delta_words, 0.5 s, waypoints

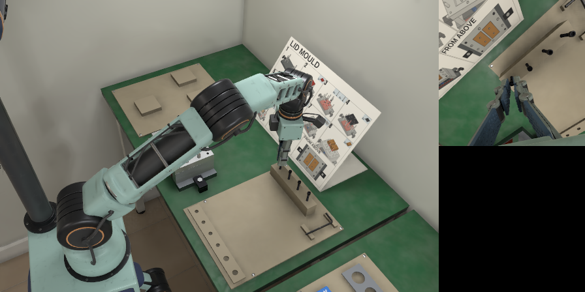R 198 969 858, 0 100 0, 5 0 -100, 9. Base. Camera 1059, 1 73 68, 100 -1 0

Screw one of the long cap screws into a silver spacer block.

R up 10 close 9 B500500500
